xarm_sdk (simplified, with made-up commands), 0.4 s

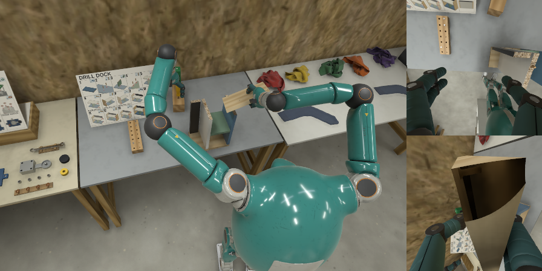R 473 109 399, 76 20 -62, -54 -33 -77, 9, tips 0 -11 143, 12 14 146, -12 17 148. L 471 470 373, 0 0 -100, 26 -97 0, 101, tips 0 60 146, 12 -58 147, -12 -58 147. Base. Camera -360 397 1235, 58 -7 -81, -3 -100 7
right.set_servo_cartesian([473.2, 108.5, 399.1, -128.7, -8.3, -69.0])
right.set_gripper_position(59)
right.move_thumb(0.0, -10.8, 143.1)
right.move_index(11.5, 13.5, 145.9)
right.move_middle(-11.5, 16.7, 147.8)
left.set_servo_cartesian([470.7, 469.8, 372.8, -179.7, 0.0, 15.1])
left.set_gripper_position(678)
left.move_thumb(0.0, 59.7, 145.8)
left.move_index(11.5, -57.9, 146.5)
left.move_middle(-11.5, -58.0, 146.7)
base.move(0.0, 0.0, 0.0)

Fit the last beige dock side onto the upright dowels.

right.set_servo_cartesian([489.9, 170.4, 378.2, -108.6, -5.8, -75.3])
right.set_gripper_position(0)
right.move_thumb(0.0, 24.5, 119.8)
right.move_index(11.5, -24.3, 120.1)
right.move_middle(-11.5, -20.3, 127.5)
left.set_servo_cartesian([470.5, 469.9, 373.0, -179.7, 0.0, 15.1])
left.move_thumb(0.0, 59.9, 145.7)
left.move_index(11.5, -58.3, 146.5)
left.move_middle(-11.5, -58.4, 146.7)
base.move(0.0, -0.1, 0.0)
